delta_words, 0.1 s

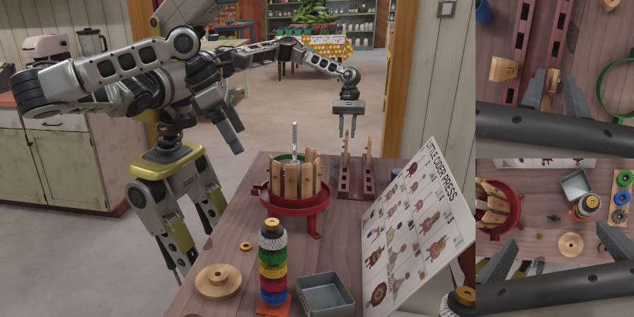R -16 268 707, 42 91 -1, -3 0 -100, 110. L 365 491 1255, -12 91 -41, -96 0 28, 28. Base. Camera 1394, -2 41 91, 100 6 0

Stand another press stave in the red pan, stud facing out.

R right 0 L down 16 tipaway 0 B500500500
